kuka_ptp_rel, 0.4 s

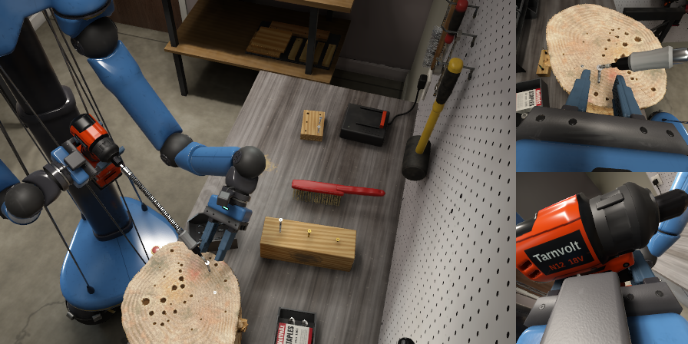R joints -26 23 119 89 -90 -5, 349 160 408, -42 91 -1, 77 35 -54, 65. L joints 26 35 93 57 -102 122, 651 290 266, 50 -66 -56, -83 -56 -8, 36. Torso joints 738. Base. Camera 1134 203 1214, -55 24 -80, 42 91 -2

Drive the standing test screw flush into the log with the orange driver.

R: GRIP(64.2)
L: PTP_REL {A1 2.50, A2 -2.59, A3 -0.79, A4 10.76, A5 4.01, A6 -13.89}
